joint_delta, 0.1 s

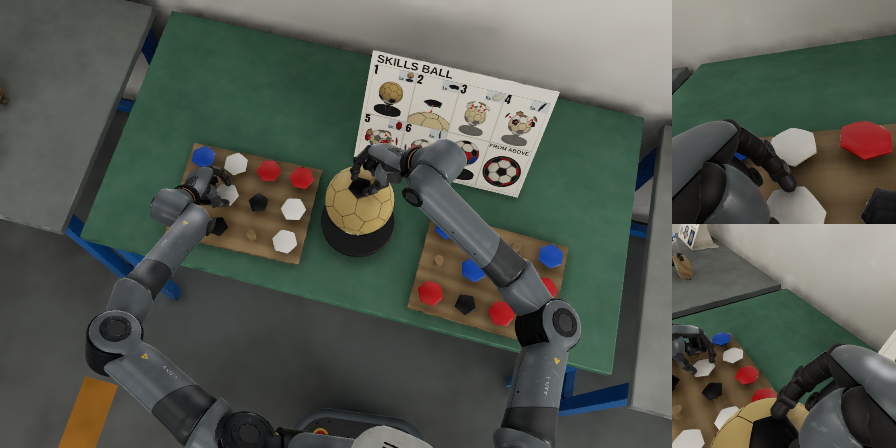R joints 72 31 -48 79 84 -68 37, 640 81 1043, -36 38 -85, 85 51 -13, 12, tips 15 28 123, 25 68 125, 6 45 63, -14 43 56. L joints 59 78 -85 83 94 -20 41, 661 414 828, 6 -40 -91, -96 -26 5, 20, tips 16 -21 124, 26 -71 125, 6 -45 64, -14 -43 57. Torso joints 626. Base. Camera 103 66 2334, 32 4 -95, 13 -99 0

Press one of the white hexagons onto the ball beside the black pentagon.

R498498499498499502498488t504516495i499484495m500500500r500500500 L499497500497501500498485t501489498i499510498m500500500r500501500 B500500500
